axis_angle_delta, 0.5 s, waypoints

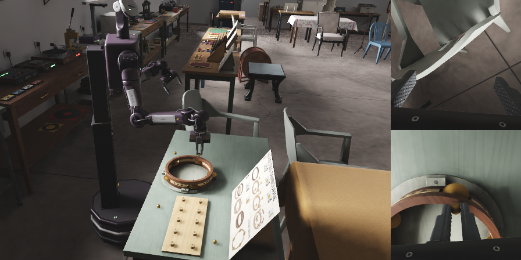R 420 -456 91, 0 0 -100, 96 -26 0, 13. L 399 319 195, 46 13 -88, -78 -41 -47, 110. Base. Camera 62 -1893 973, 20 87 -45, 98 -21 3

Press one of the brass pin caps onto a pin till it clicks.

right position: 0.0 0.0 -1.5; rotation: -0.37 -0.82 -0.45 0.1; gripper: 0.0
left position: 0.0 0.0 0.0
base: 0.0 0.0 0.0
